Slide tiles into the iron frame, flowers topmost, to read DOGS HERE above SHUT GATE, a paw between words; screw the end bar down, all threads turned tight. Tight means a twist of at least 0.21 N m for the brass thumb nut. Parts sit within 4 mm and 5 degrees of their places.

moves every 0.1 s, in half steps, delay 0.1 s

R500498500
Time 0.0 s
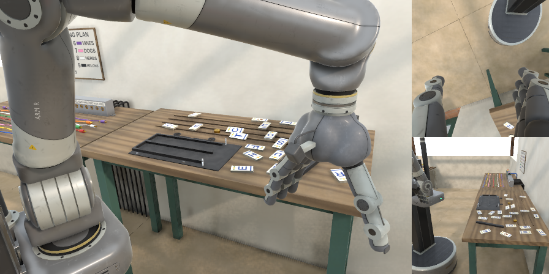C522 R543575359500600500440500580152t500408676i530590678m500590678r470590678e446486357

Ri500503499r500503499
Ri500513494r500513494
Ri500521490r500521490
Ri500528482r500528482
Ri500521485r500521485
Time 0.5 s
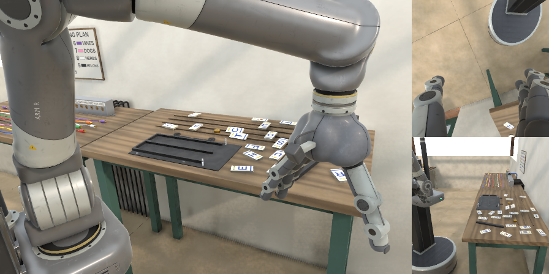C522 R543575359500600500440500580152t500408676i530606671m500590678r470606671e446486357

Ri500512490r500512490
hold
Ri500508494r500508494
Ri500507494r500507494
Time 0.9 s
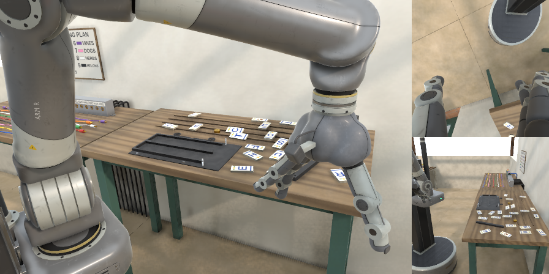C522 R543575359500600500440500580152t500407676i530618663m500590678r470618663e446486357

R500492500i500505496r500505496
R500478500i500503497r500503497e500482500
R500462500e500464500
R500452500e500456500
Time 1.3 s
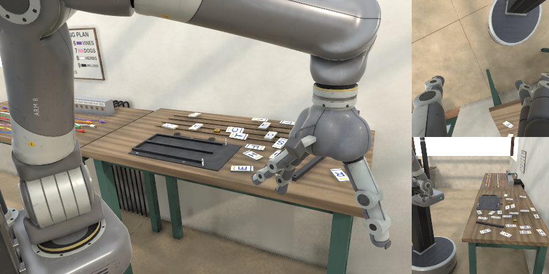C522 R543572359500600500440500580152t500407676i530623659m500590678r470623659e446484358

R500450500i500504497r500504497e499458502
R500452500e500460500
R500464500i500503497r500503497e503462497
R500482500i500501499r500501499e504470495
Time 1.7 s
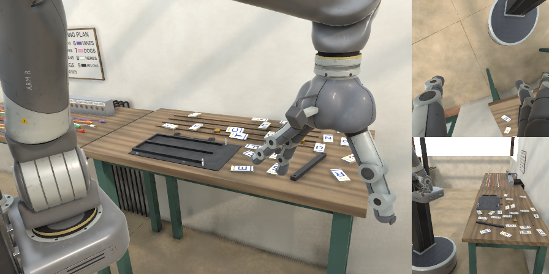C522 R543561359500600500440500580152t500407676i530624657m500590678r470624657e446475358

hold
hold
hold
hold
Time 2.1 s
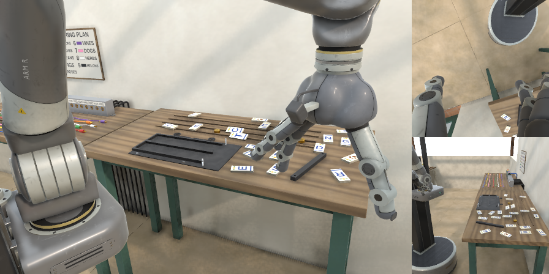C522 R543561359500600500440500580152t500407676i530625657m500590678r470625657e447471357

R497496516500502500500t500502500m500499500
R494498537500504500500t500510500m500490500
R487502568500508500500t500512500m500488500
R482504589500510500500t500511499m500489499
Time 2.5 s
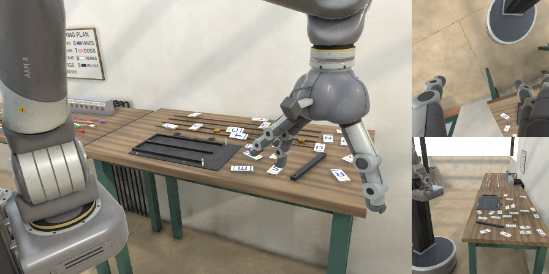C522 R542561364500600500442500582148t500413677i530625657m500584679r470625657e446470359

R476508603500512500500t500509499m500490499
R470512606500514500500t500507500m500489500
R464516604500512500500t500507500m500488500
R458520601500512500500t500507500m500488500e484492534
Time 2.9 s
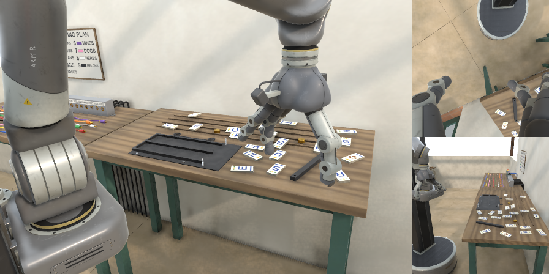C522 R537564387500600499451501587123t500424676i530625657m500571678r470625657e444467368

R454524597503514500500t500507500m500488500
R449530593503514500500t500507500m500488500
R445534590500512500500t500508500m500488500
R443538585500512500500t500509499m500488499
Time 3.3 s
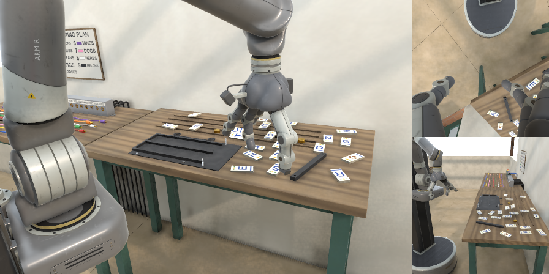C522 R526570409500600499460501592102t500431676i530625657m500556678r470625657e440465377

R438544579503512500500t500509500m500488494
R434548575503512500500t500509500m500488489
R430552569502512501500t500510500m500487484
R430556564502512501500t500510500m500489488
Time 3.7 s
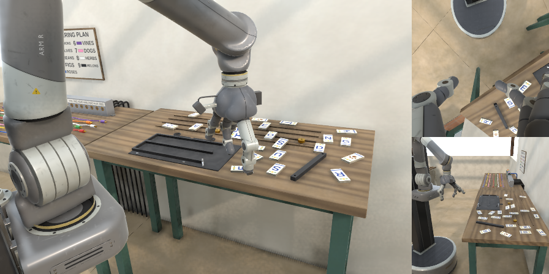C522 R512581427500600499470501595076t500441676i530625657m500540670r470625657e436464383

R432558555503512500500t500510499m500496492e514502499
R436554548503512500500t500511493m500497498e522504495
R453540534502508501500t500512488m500498499e523504498
R471526522500504500500t500512484e517504501
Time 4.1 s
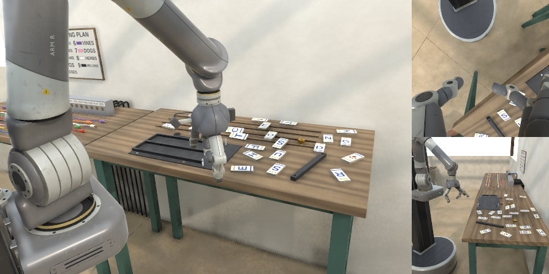C522 R497594438500600500478500598056t500453673i530625657m500533660r470625657e439465384

R487512510t500512488m500499500
Rt500508498i500497502m500492497r500497502
R500498500502502501500t500496504i500499500m500499500r500499500
R500498500t500498499
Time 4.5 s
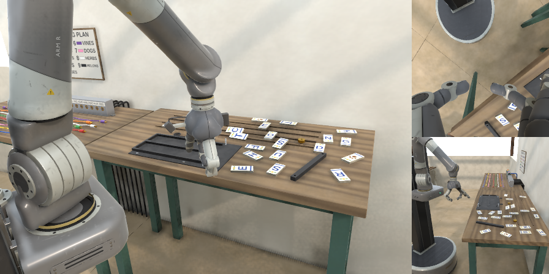C522 R495596440500600499480501598038t500466661i530623658m500528659r470623658e441465384

Rt500500496i500502499r500502499
Rt500503495
Rt500503498m500501500
R501496498t500504499i500496503m500490496r500496503
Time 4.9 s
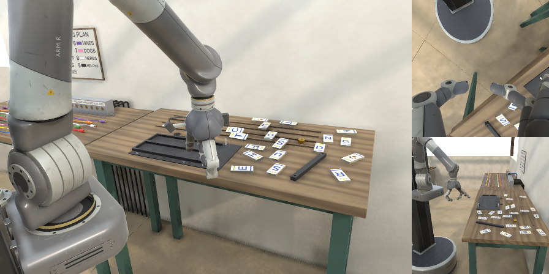C522 R494596440500600500480500598041t500465658i530625656m500530660r470625656e441465384

Rt500502500i500499500m500501500r500499500
R500496500
hold
Ri500502499r500502499
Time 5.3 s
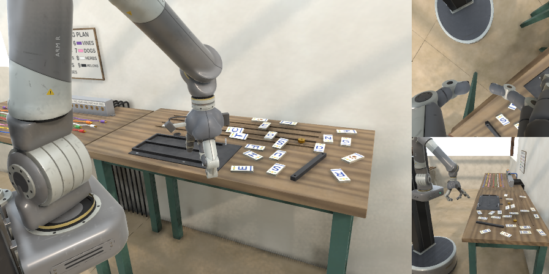C522 R495596440500600500480500598038t500467658i530623657m500529660r470623657e441465384

Ri500501500r500501500
B503500503
B512500512
B524501524
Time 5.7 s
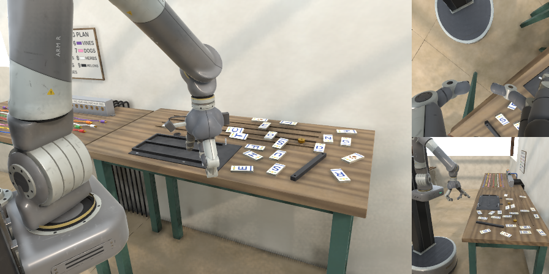C522 R495596441500600500480500598040t500467658i530625657m500531660r470625657e441465385

B536501536
R500498503500498500500 B547502544
B554502552
B559503557
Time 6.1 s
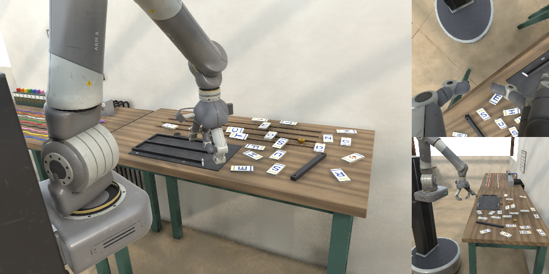C522 R500596463500600500467500594040t500467658i530625657m500531660r470625657e451465398

B561503561
R499498502 B561503560
B558503556
B551503550
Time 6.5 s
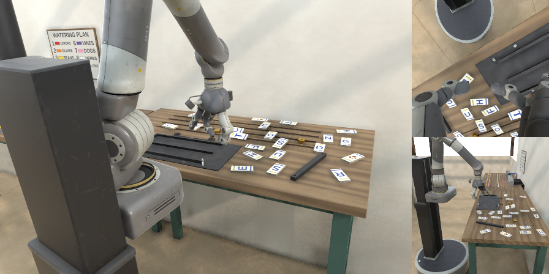C522 R503596496500600500451500587040t500467658i530625657m500531660r470625657e467465423

B542502541
R498496496 B532501530
B521501519
B509501509
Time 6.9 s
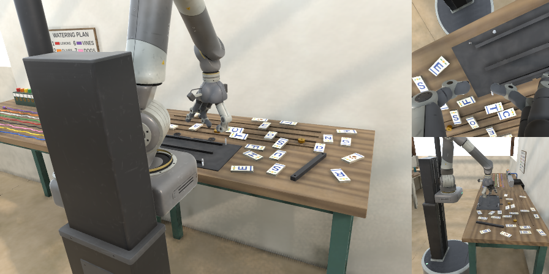C522 R501596518500600500441500581040t500467658i530625657m500531660r470625657e475465443

R500496497
hold
R501498498
hold
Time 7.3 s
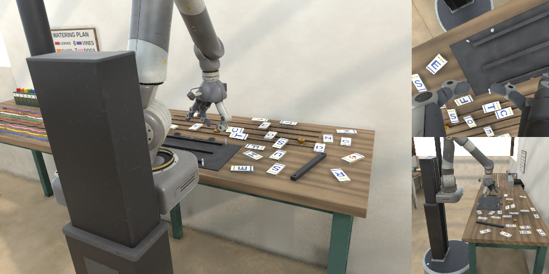C522 R501596519500600500440500580040t500467658i530625657m500531660r470625657e476465445

hold
hold
R512500502500516500500 B500500500
R527502505499534502500
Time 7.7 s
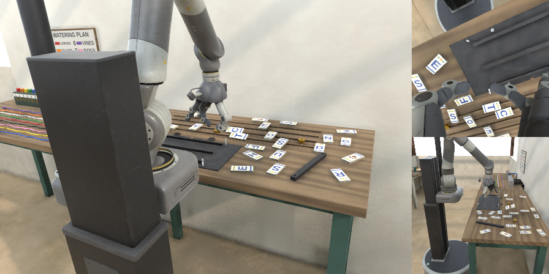C522 R501596519500600500441500581040t500467658i530625657m500531660r470625657e475465445

R549506510500560503500
R566508512502586504500
R575510514502600504500
R579510515502604504500
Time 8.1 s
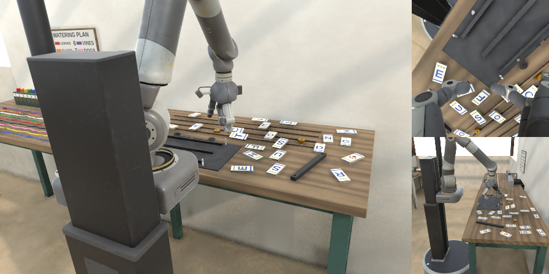C522 R513598521497600501491499600040t500467658i530625657m500531660r470625657e484467447

R582512515503604503500
R581512513504606501500e540518515
R579514515504606501500
R579520515506606500500
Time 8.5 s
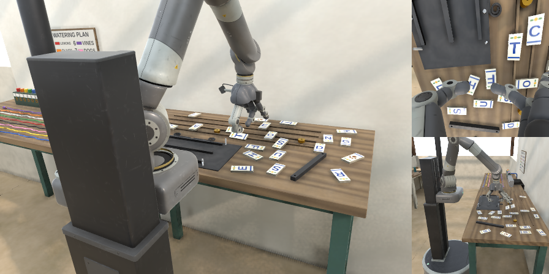C522 R531601524497600505567498574040t500467658i530625657m500531660r470625657e495471451

R578524516506604500500
R576524515505600497500
R575524514505598497500
R571524516505598497500e520522535
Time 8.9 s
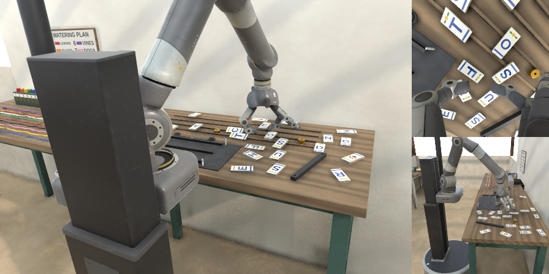C522 R549607527502600508600497504040t500467658i530625657m500531660r470625657e501476457

R564526515504588495500e519524540
R558532512502576494500e516524546
R539532510502554494500e513520537
R519526506501526496500
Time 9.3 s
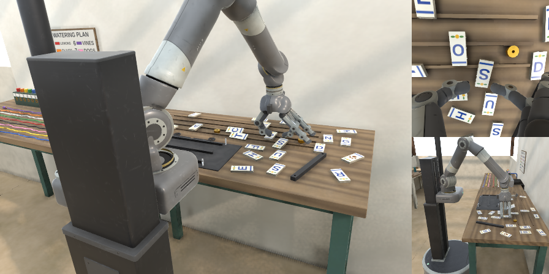C522 R563614530510599506582496443040t500467658i530625657m500531660r470625657e506481466

R506514500501508498500
R500502500501502498500
R500498500
hold
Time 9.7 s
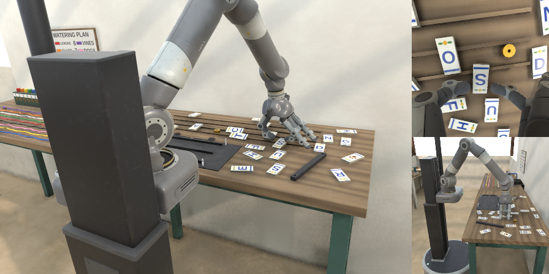C522 R564617530511599506578495437040t500467658i530625657m500531660r470625657e508483469

hold
R503506503502500501500
R506514505504500501500
R507518504504500501500
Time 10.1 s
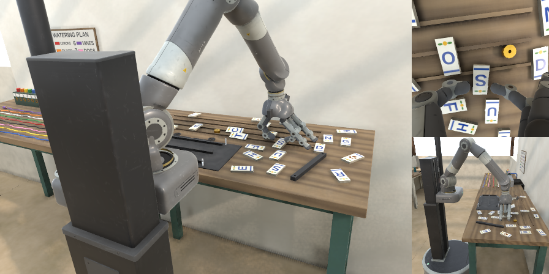C522 R565618531511599507578496437040t500467658i530625657m500531660r470625657e508484469

R504518501
R502512501503498500500
hold
R498498499500500500500
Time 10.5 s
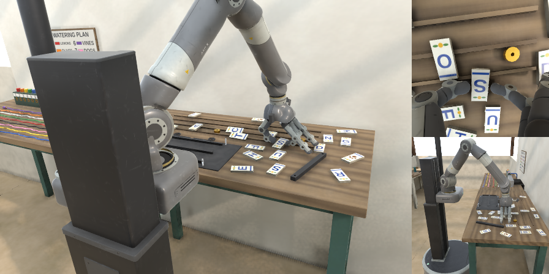C522 R566622531510599509578498438040t500467658i530625657m500531660r470625657e511486470

hold
hold
hold
Rt500505500m500496500
Rt500506500m500495500
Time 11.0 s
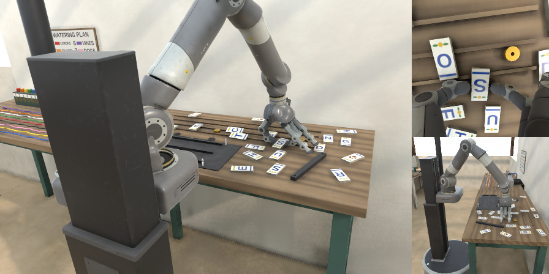C522 R565622531510599509578498437040t500467658i530625657m500531660r470625657e511486470

Rm500495500
Rm500495500
Rt500503500m500495500
Rt500498499m500499499
Rt500500498i500498502m500496498r500498502
Ri500494505r500494505
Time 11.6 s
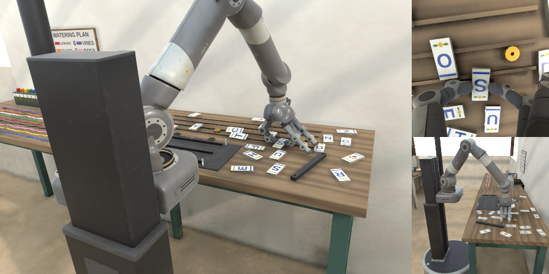C522 R565622531510599509578498437029t500472658i530625657m500525660r470625657e511486470

R500496500t500503499i500492507m500495499r500492507
R500488500i500492507m500496499r500492507
R499478502i500493506m500496499r500493506
R494462498500492500500t500504499m500495498
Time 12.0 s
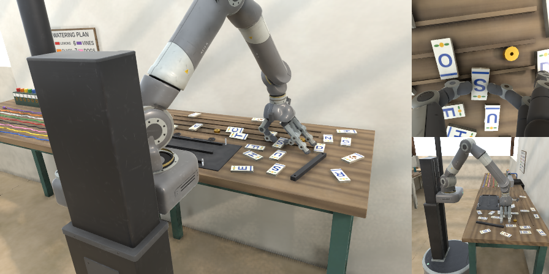C522 R565621531510599509578498437027t500473658i530617664m500523660r470617664e510485469

R485450493498478499500i500495504m500494498r500495504
R468454486496450499500i500496503r500496503
R447468482496424499500i500497502r500497502
R434482475494406498500i500497502r500497502
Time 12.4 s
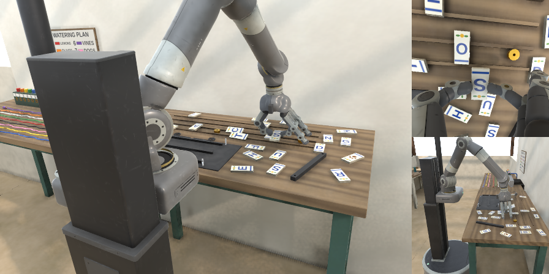C522 R560611529509599510592496462027t500473658i530611668m500523660r470611668e506480464

R428488473494396495500e486480451
R426490473497394495500
R427490472497394495500
R428492473500394494500
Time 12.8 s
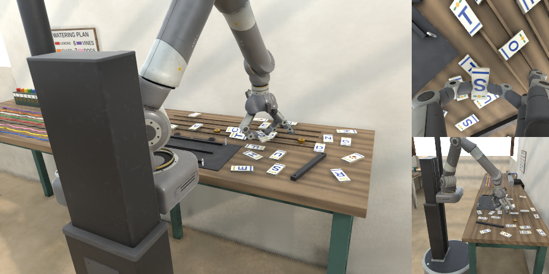C522 R544609523505599512591491539027t500473658i530608670m500523660r470609670e501475454

R430494474500396494500
R431498473501398496500e492492457
R430502474503398497500e501498456
R430504474505398497500e508500457
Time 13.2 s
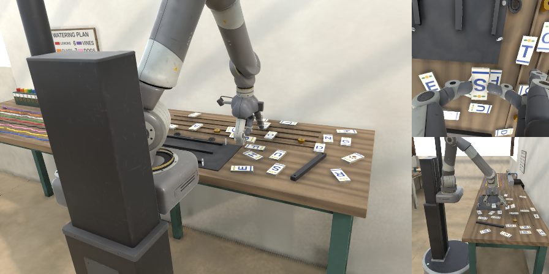C522 R528608517500599514534487593027t500473658i530608670m500523660r470608670e496472445

R430504474505398497500i500498501r500498501e515504458
R430506474506396500500e526512454
R430508474507394501500e537522453
R434512475506402502500i500497502r500497502e549528461
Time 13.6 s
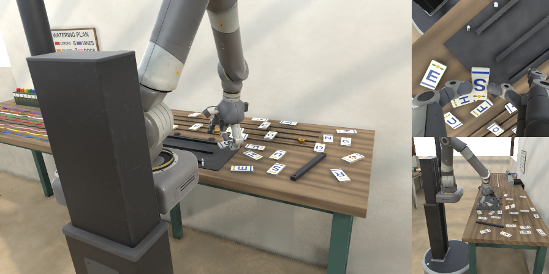C522 R512610512490598514456483588027t500473658i530606671m500523660r470606671e498472435

R442520479506414502500
R459532486503438503500
R475542492502466501500
R488536498502486501500i500501499r500501499
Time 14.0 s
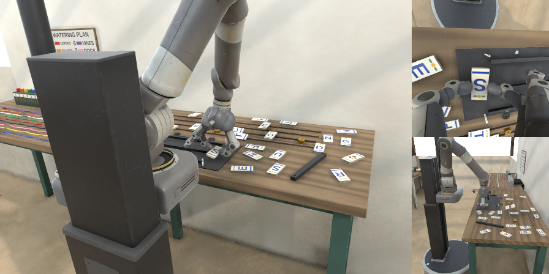C522 R500616508482598510415480549027t500473658i530604673m500523660r470604673e508478430

R496522499
R501510498
Ri500498501r500498501
hold
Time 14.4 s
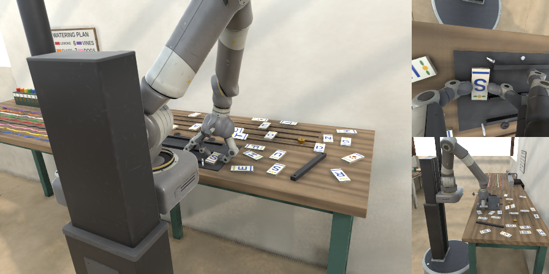C522 R499621507482598510414479546027t500473657i530605672m500523660r470605672e513481433

Ri500496502r500496502
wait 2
R499498502t500502499m500496498
Rt500501500i500501500m500499500r500501500
R496498502t500499500i500501499m500501500r500501499
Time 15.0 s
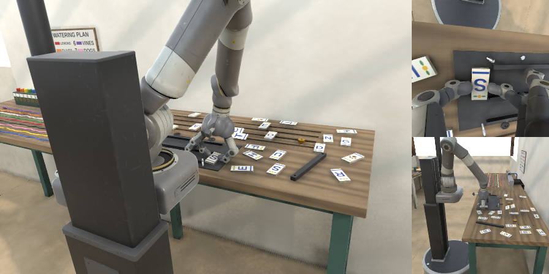C522 R499621508482598510414479547027t500473658i530601674m500523660r470601674e513481433

R492498503t500497500m500503500
R485498508t500496500m500504500
R477498512t500494500i500509495m500507500r500509495
R466498518i500515491m500505500r500515491
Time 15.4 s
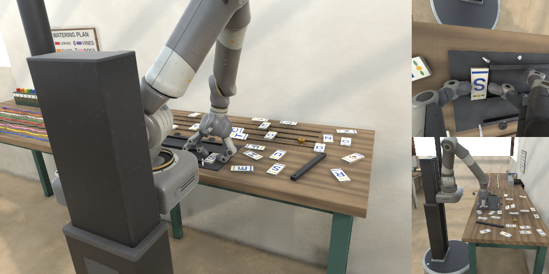C522 R497621509482598510414479547032t500470658i530601673m500526660r470601673e513481434

R458496522t500496501i500516489r500516489
R465498520t500498501i500513491r500513491
R476498513i500510492r500510492
Ri500507494r500507494
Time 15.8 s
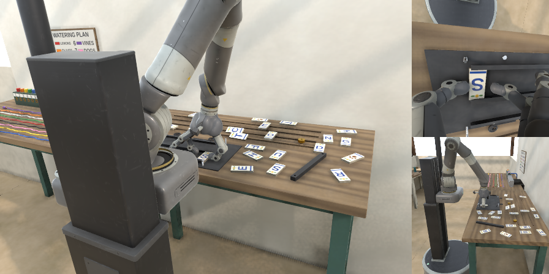C522 R489621513482598510414480547040t500466658i530618662m500530660r470618662e511479440

Rt500501500i500504496r500504496
R500498500
Ri500503497r500503497
Ri500503497r500503497
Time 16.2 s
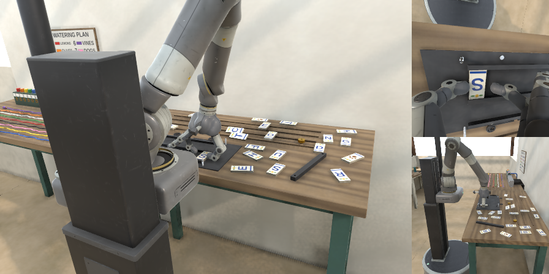C522 R488621513482598510414479547040t500467658i530620662m500530660r470620661e510479441

Ri500503497r500503497
R500496500
R500486500i500503497r500503497
R504472501i500507494r500507494
R523460501
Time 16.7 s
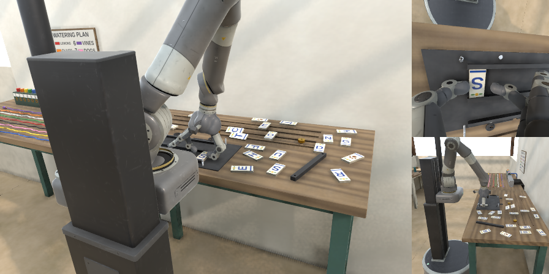C522 R488619514482598510414479547040t500467658i530617663m500530660r470617663e510479440

R547458500500500497500
R578468501500498497500
R604480504501498496500
R620488505501498496500
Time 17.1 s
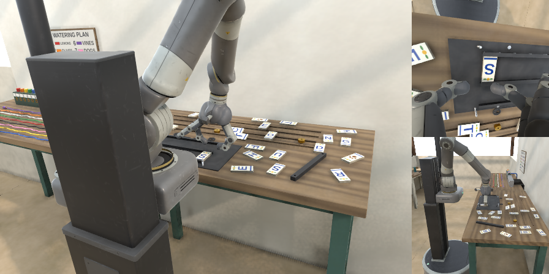C522 R502611514483598510413481546040t500467658i530625657m500530660r470625657e509478433

R621490503501498493500
R621490503501500493500
R622490504501500493500
R622494504501498493500e539532497
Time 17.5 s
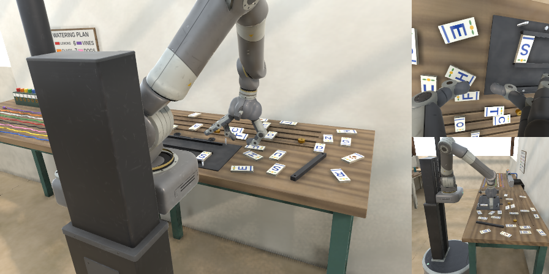C522 R529609515487598511412483545040t500467658i530625657m500530660r470625657e516483429

R622496504501498493500e541536498
R622500504502498491500e540536505
R621504506502498491500e541538511
R623506507501500493500e541542514
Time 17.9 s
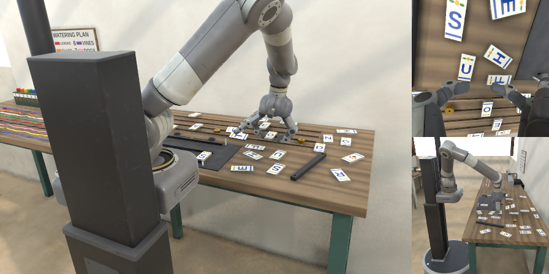C522 R556609515491599512411487543040t500467658i530625657m500530660r470625657e525491428

R624508506501500493500e541546517
R622508504502498491500e540546518
R617508505502498491500e537548521
R600516503501500493500e534548521
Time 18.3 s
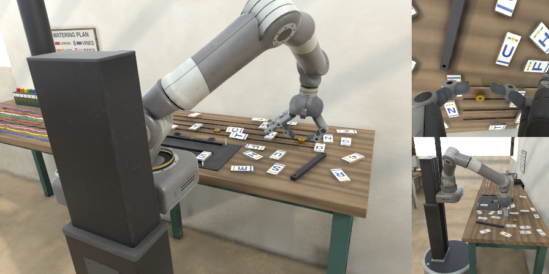C522 R583611516495599513410490542040t500467658i530625657m500530660r470625657e534502431

R578526504501500493500
R544528504
R516522503
R503510503
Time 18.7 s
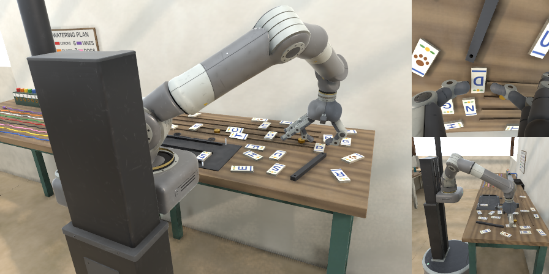C522 R598617516498599514409492541040t500467658i530625657m500530660r470625657e541511435

hold
hold
R500498500
hold
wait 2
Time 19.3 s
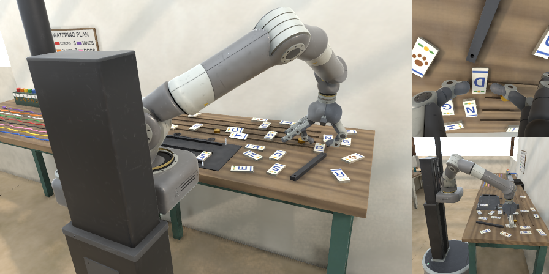C522 R598618516499599514409493541040t500467658i530625657m500530660r470625657e541512436

R498502499495500503500
R498508496488500505500
R498516496485500505500
R498522496486500507500
